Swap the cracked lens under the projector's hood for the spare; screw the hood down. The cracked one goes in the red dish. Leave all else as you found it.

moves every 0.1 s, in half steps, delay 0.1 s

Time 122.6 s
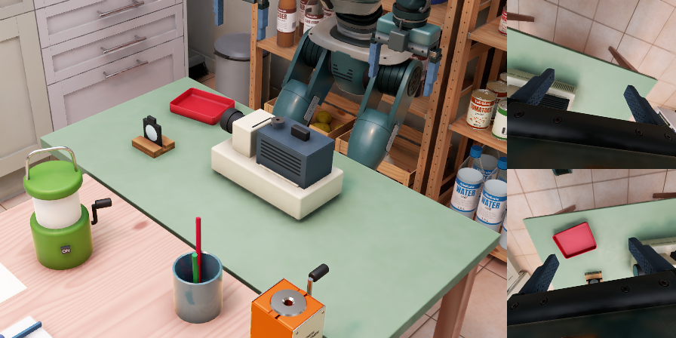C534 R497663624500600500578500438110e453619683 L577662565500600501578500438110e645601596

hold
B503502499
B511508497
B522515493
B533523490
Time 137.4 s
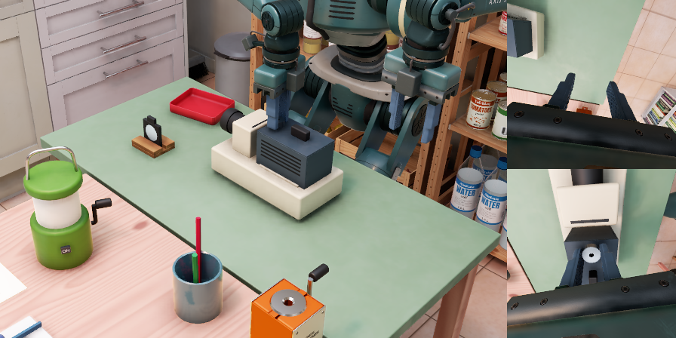C534 R517679552500600500561500580026e478613615 L569651501500600501573500431050e631600541

R500500500500414500500
R500500500500392500500
R500500500499388502490
R500500500499386502500
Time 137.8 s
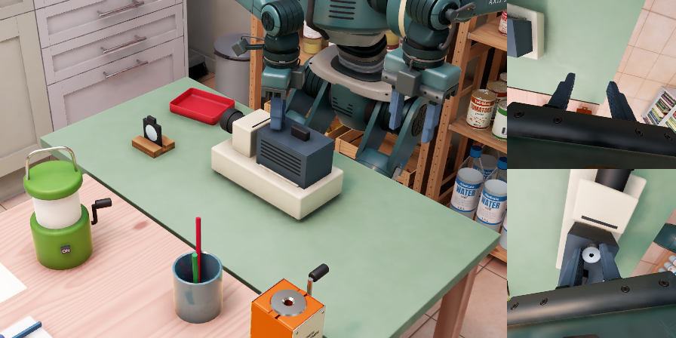C534 R517679552500600500504500600025e477616615 L569651501500600501573500431050e631600541

R500500500499386502500
R500500500499388502500
R500500500499386502500
R500500500499386502500
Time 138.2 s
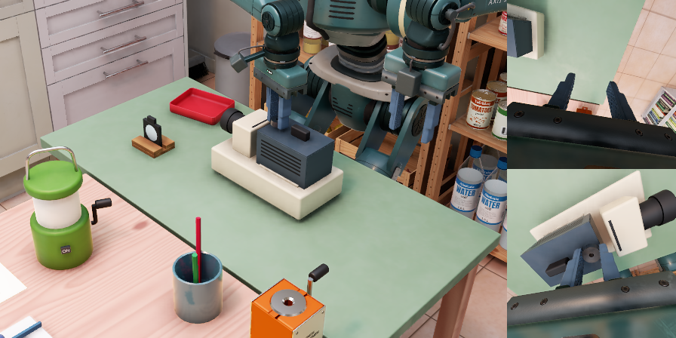C534 R517679552500600500430500571025e476619615 L569651501500600501573500431050e631600541

R500500500500386500500
R500500500500386500500
R500500500499386502500
R500500500499386502500
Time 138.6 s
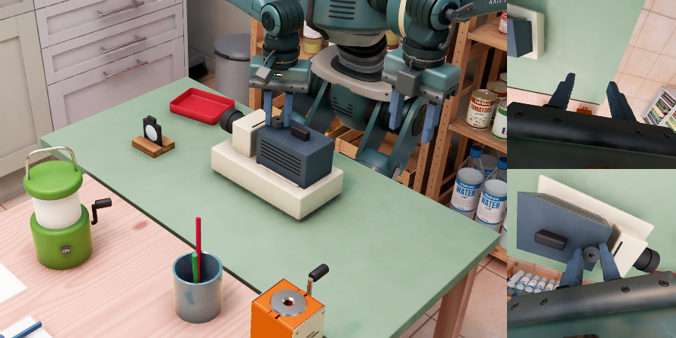C534 R517679552500600500400500495025e476621615 L569651501500600501573500431050e631600541

R500500500499388502500
R500500500499386502500
R500500500499388502500
R500500500499386502500
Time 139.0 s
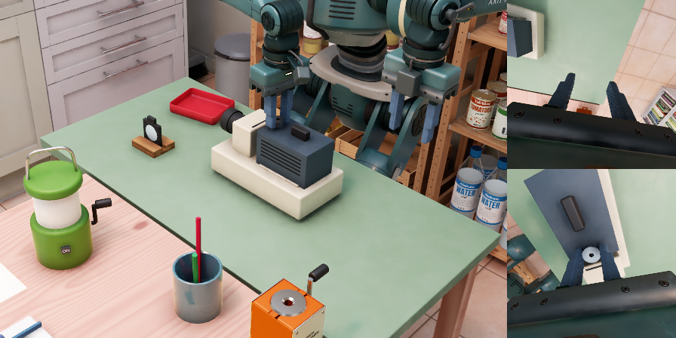C534 R517679552500600500436500424025e475623614 L569651501500600501573500431050e631600541

R500500500499386502500
R500500500499388502500
R500500500497388500500
R500500500497386500500
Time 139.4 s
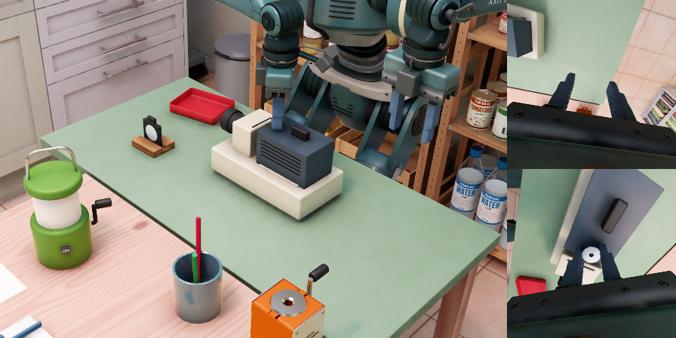C534 R517679551500600500512500401025e475624614 L569651501500600501573500431050e631600541

R500500500499386502500
R500500500499388502500
R500500500500388500500
R500500500500388500500
